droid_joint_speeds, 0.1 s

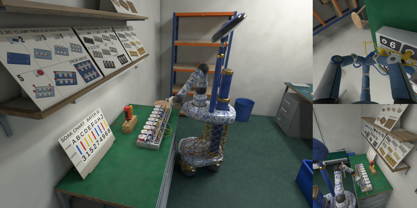R joints -94 35 -38 120 -33 67 22, 349 162 125, 42 -75 -51, 66 64 -39, 1, tips 0 -7 133, 7 4 130, -7 7 134. Torso joints 475. Base. Camera 79 1663 837, 24 -87 -43, -96 -27 0

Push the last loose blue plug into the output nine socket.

[-0.09, 0.23, -0.08, 0.01, 0.15, -0.19, 0.00, 1.00, 0.000, 0.000, 0.000, 0.000, 0.000, 0.000, 0.000, 0.000, 0.000, -0.005, 0.000, 0.000, 0.00]
